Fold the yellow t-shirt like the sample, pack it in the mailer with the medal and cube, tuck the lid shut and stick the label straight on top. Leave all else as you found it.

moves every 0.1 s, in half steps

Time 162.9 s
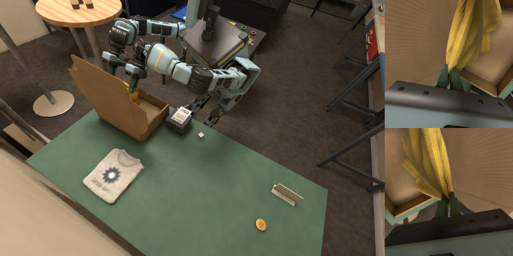C554 R411666435471582451458443429007e433641536 L442665417471582451542557571007e522625401

R493516489495500504500 L493516489496500502500e497502501
R494516487495500504500 L493514489495500504500e496506500
R491516488495500501500 L491516488495500504500
R492514486495500501500 L492514486494500503500
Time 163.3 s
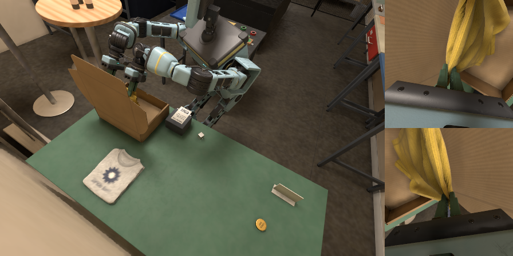C554 R409670432470580448459440431007e433644536 L440668414469580448540560569007e521626401

R492514486495500504500 L493512484495500501500
R492512486495500504500 L492512486496500502500
R492512486496500502500 L492512486496500502500
R492510486496500502500e501504494 L494512487496500502500
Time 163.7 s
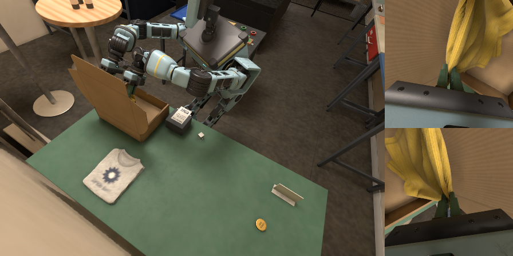C554 R407672429468578446461437433007e433646534 L438671411468578446539563567007e521628401

R493510489496500502500e501500498 L494510487496500502500
R494508490495500501500 L495510488496500502500
R496510491496500502500 L496508491496500502500
R497508494 L497506494
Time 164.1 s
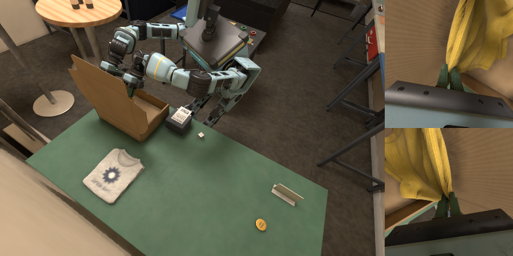C554 R406675427467576444462435435007e433647533 L437673409467576444538565565007e521629400

L499500497497500501500
hold
hold
L500500500
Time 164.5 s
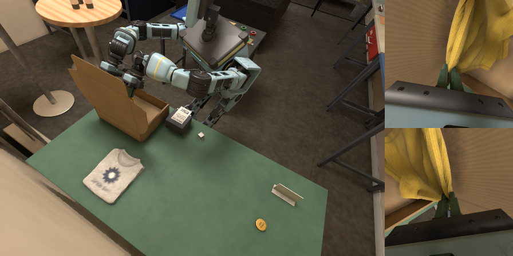C554 R406674427467576444462435435007e434647533 L437673409467575443538566565007e521629400

hold
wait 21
R498500496497500501500 L498500496
R494500490 L496502491499500502500
R492500486497500501500 L494502487496500502500
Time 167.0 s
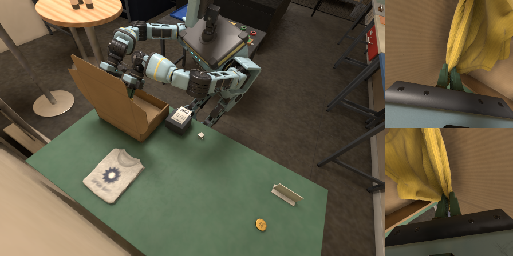C554 R405674425467575443462434435007e434647533 L436673408466575443538566565007e521629400

R491500483495500501500 L492502486496500502500
R491500483 L492502486496500502500
R491500483496500502500 L492502486496500502500
R491500483495500504500 L492502486496500502500
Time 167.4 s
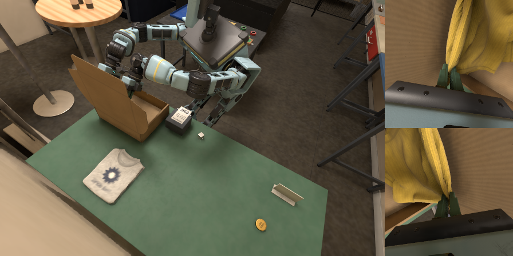C554 R403674422466573440463431438007e434648530 L435673405465573441536569563007e521630399

R490502485495500504500 L492502486496500502500
R490500485496500502500 L493502489496500502500
R493502489 L494504490
R499506495 L498506496
